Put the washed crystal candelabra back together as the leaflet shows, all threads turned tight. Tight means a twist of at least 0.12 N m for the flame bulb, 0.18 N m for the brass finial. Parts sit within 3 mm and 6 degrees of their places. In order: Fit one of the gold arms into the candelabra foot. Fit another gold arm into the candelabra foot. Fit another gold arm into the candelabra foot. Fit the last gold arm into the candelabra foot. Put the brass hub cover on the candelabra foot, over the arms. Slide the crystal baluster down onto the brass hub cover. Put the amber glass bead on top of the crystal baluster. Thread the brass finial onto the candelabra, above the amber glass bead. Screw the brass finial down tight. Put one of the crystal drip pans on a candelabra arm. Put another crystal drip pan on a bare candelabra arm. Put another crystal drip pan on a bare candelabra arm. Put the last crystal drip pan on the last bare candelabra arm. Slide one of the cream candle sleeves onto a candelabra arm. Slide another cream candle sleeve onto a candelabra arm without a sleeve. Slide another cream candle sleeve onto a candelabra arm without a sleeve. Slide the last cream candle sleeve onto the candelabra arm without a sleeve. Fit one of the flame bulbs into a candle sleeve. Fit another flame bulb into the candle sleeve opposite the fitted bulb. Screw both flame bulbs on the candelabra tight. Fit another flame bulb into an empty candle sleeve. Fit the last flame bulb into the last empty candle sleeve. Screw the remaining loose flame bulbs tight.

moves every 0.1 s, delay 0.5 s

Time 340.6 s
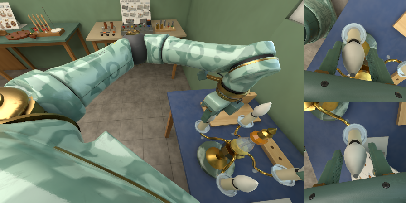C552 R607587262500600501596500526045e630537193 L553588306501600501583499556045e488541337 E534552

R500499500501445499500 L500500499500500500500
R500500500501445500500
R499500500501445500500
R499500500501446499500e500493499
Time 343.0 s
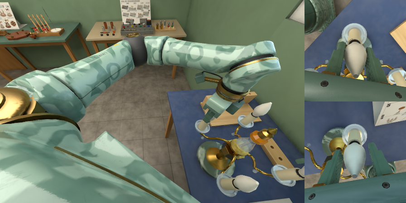C552 R607587262499600501519501402045e629526192 L553588306501600501577499564033e489541337 E534552

R500499500500500500460
R500500499500500500490
R500500499500500500490
R500500499500500500490
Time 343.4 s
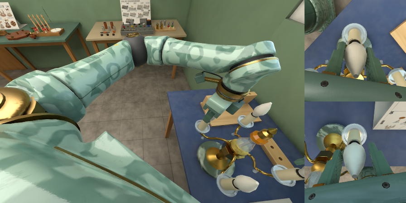C552 R607587262498600500530501405045e629526193 L553588306501600501577499564033e489541337 E534552

hold
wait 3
R500500500500522500500 L500500500500522500500
R500500500500544500500e500501501 L500500500501544500500
R500500500499554500500 L500500499501554500500
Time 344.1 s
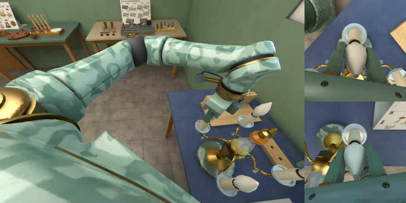C552 R607587262498600500531501405033e629526193 L553588306501600501577499564033e489541337 E534552

R500500500499554500500 L500500499501555500500
R500500499500554500500 L500500500501555500500
R500500499500555501500 L500500500501555499500
R500500500499555501500 L500500500501555499500
R500500500499556501500 L499500499502556500500
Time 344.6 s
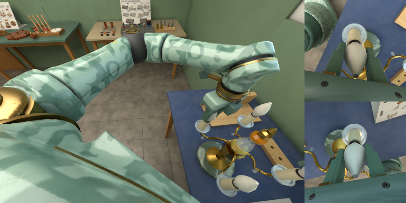C552 R607587262498600500491500400033e629526193 L553588306501600501596499528033e488539337 E534552

R500500500499554500500e501502498 L500500500502554500500
R500500499500554500500 L500500500502554500500
R501500500499554500500 L500501500501555500500
R501500500499554501500 L499500500502555500500
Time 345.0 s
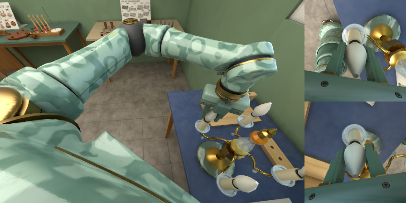C552 R607587262497600501422499437033e630529192 L553588306503600500587498451033e488533338 E534552

R500500499499555501500 L499500500502555499500
R500500499499555500500 L500500500502555500500
R500500499499555500500 L500500500502555500500
R501500499500555500500e500503498 L500500500502555499500
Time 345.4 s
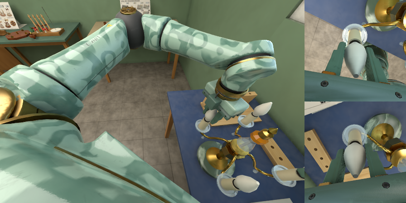C552 R606586262498600502401498511033e630530192 L553587306503600500525499403033e487527338 E534552

R500500499500555501500 L500500500501555499500
R500500500499555501500 L501500500501556499500
R500500500499554501500 L501500500501554499500
R500500499499553501500 L501500500501553499500
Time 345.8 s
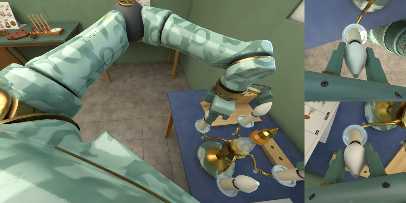C552 R607586262498600502438497578033e630532192 L553587305502600499449500414033e487523337 E534552

R500500499499552500500 L500500500501553499500
R500500500500554500500e500502500 L500500500501554499500
R500500501500555500500 L499500499501554499500
R500500501500551501500 L499500500500551499500
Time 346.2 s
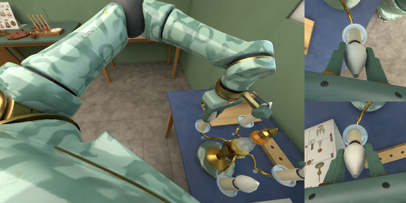C552 R607587262499600502513498599033e630534191 L553588306501600498403501478033e488519336 E534552

R500500501500536500500 L499500500500536500500
R501500501500519500500 L500500500500519500500
R501499501500508500500
L500500499500504500500
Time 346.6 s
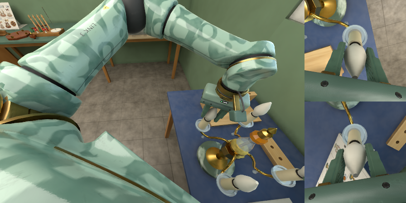C552 R607587262499600501577499564034e630536192 L553588306501600499413501550034e488516335 E534552

hold
hold
R501500500501502500516 L500500499500502500516
hold
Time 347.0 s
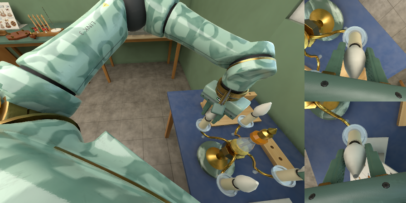C552 R607587262499600501596500527033e630537193 L553588306501600499441501581033e489514334 E534552

hold
R500499500500500500500
R499499500
hold
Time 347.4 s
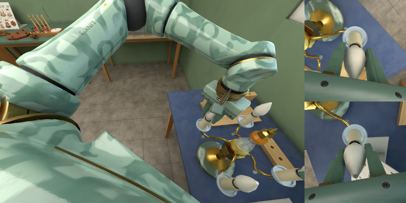C552 R607587262499600501597500526038e630537193 L553588306500600499442501581033e489514334 E534552

R500498500500498500500 L500499500500498500500
R500492499500492500500 L500491500500491500500
R499483499500485500500 L499480500500483500500
R499473500500476500500 L499470500500473500500
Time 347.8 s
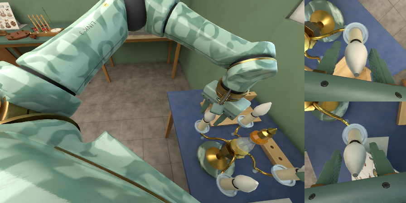C552 R607587262499600501597500524049e630538192 L553588306500600499443501582049e489514334 E534552

R499467500500471500500 L498463500500469500500e493484498
R500462500500474500500 L494459504500477500500e489482499
R500461500500482500500 L487462509500489500500
R499466500500491500500 L474483518500499500500
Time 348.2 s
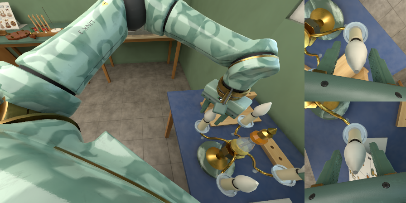C552 R607585262499600501595500532049e630537192 L553586306500600499437501577049e489514334 E534552

R499474500 L463508526500504500500
R499485500 L459522531500506501500
L458526531501506501500
L459527530501506501500
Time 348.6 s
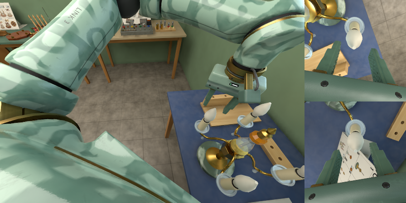C552 R607571262499600501577500564049e630531193 L551570307501600499414501550049e485508334 E534552

L459526530501506500500
L459526530500505500500
L459526530500505501500
L460526530501506501500
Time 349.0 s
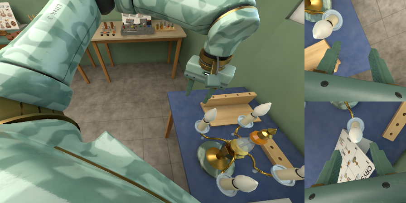C552 R607562262499600502574500567049e630526194 L537574318501600499416501555049e471507339 E534552

L461525529501506501500
L468520523501504500500
L476515517501503500500
L488507508
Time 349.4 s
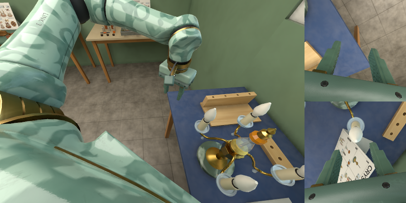C552 R607562262499600502574500567049e630526194 L519585330501600499421501561049e452513344 E534552

L497502502500500501500
L500499500
hold
hold
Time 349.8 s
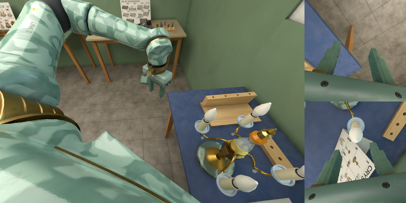C552 R607562262499600501574500567049e630526194 L504595341501600500426501567049e436519343 E534552

hold
hold
hold
hold
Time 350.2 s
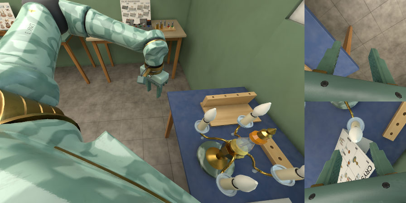C552 R607562262499600501574500567049e629526195 L502596342500600500426500567049e433520343 E534552

hold
hold
hold
hold
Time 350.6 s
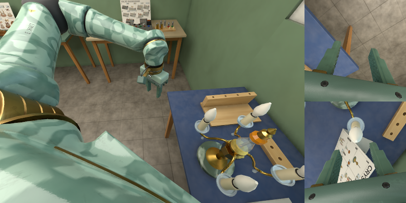C552 R607562262499600501574500567049e629526195 L502596342500600500426500567049e433520343 E534552

hold
hold
hold
hold
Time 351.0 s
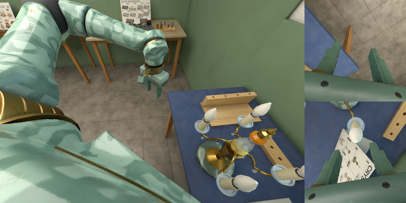C552 R607562262499600501574500567049e629526195 L502596342500600500426500567049e433520343 E534552

done
